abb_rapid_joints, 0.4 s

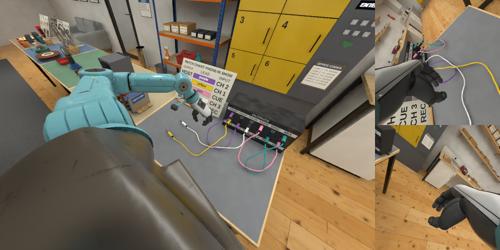R joints 107 90 -99 122 72 -63 36, 428 -402 1124, 0 0 -100, 100 0 0, 24, tips 15 27 124, 23 66 125, 7 67 125. L joints 0 79 -8 115 84 -52 -36, 392 382 990, 9 19 -98, -57 81 10, 24, tips 15 -27 124, 23 -67 125, 7 -66 125. Torso joints 395. Base. Head 55 48. Camera 86 64 1450, 39 54 -75, 82 -58 0
T_ROB_R: MoveAbsJ [107.0,89.9,-98.5,121.9,71.7,-62.8,36.5], vmax, fine, tool0;
T_ROB_R: g_MoveTo 24.4;
T_ROB_R: Set_thumb [15.0,27.1,124.0];
T_ROB_R: Set_index [23.5,66.1,125.2];
T_ROB_R: Set_middle [6.7,66.9,125.1];
T_ROB_L: MoveAbsJ [-0.5,79.1,-7.8,115.1,83.8,-52.3,-36.2], vmax, fine, tool0;
T_ROB_L: g_MoveTo 24.0;
T_ROB_L: Set_thumb [14.8,-27.4,124.1];
T_ROB_L: Set_index [23.4,-66.5,125.5];
T_ROB_L: Set_middle [6.6,-66.2,125.0];
Set_torso [395.4];
Set_base [0.0,0.0,0.0];
Set_head [54.6,48.2];

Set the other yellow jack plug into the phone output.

T_ROB_R: MoveAbsJ [107.2,89.9,-98.3,122.2,71.7,-63.2,36.6], vmax, fine, tool0;
T_ROB_R: g_MoveTo 24.7;
T_ROB_R: Set_thumb [15.0,27.2,124.0];
T_ROB_R: Set_index [23.5,66.4,124.9];
T_ROB_R: Set_middle [6.6,66.8,125.1];
T_ROB_L: MoveAbsJ [-6.2,104.5,-25.1,119.9,81.5,-19.5,-7.9], vmax, fine, tool0;
T_ROB_L: g_MoveTo 23.9;
T_ROB_L: Set_thumb [14.7,-27.5,124.1];
Set_torso [394.3];
Set_base [0.1,0.0,0.0];
Set_head [54.5,48.2];
